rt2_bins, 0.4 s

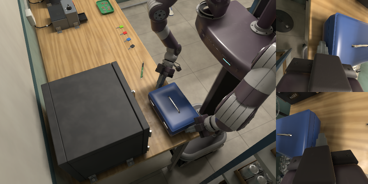R 321 -126 41, 58 46 -67, 28 -89 -37, 0. L 303 164 40, 46 -35 -82, -8 -93 35, 0. Camera 690 428 982, -22 -50 -83, -92 40 0

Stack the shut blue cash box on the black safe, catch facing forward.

0 128 131 127 128 128 128 255 128 125 127 128 128 128 255
